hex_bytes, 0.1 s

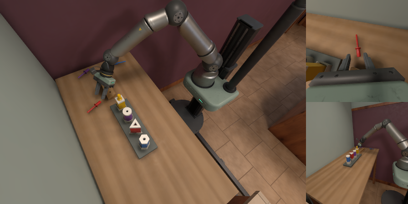R -253 720 463, -34 78 -52, -81 4 59, 40. Base. Camera 788, 5 86 51, 100 -6 0

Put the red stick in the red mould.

7EA8098187F38017D5A36800800800
